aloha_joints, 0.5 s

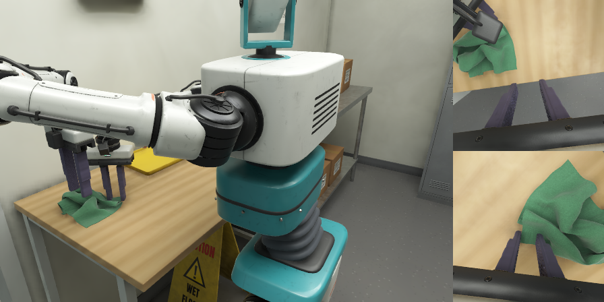R joints 78 -11 -88 41 79 -83 -72, 541 64 14, 1 1 -100, 82 57 1, 30. L joints 112 46 -113 103 103 -80 -40, 460 226 143, 0 0 -100, -100 5 0, 44. Torso joints 397. Base. Camera -230 632 536, 49 -78 -38, -85 -53 -1
[1.952, 0.796, -1.977, 1.795, 1.803, -1.395, -0.695, 0.34, 1.359, -0.190, -1.542, 0.722, 1.381, -1.452, -1.260, 0.23, 0.397, 0.000, 0.000, 0.000]

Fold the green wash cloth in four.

[1.952, 0.795, -1.976, 1.792, 1.804, -1.395, -0.697, 0.34, 1.353, -0.197, -1.543, 0.705, 1.381, -1.452, -1.261, 0.15, 0.397, 0.000, 0.000, 0.000]
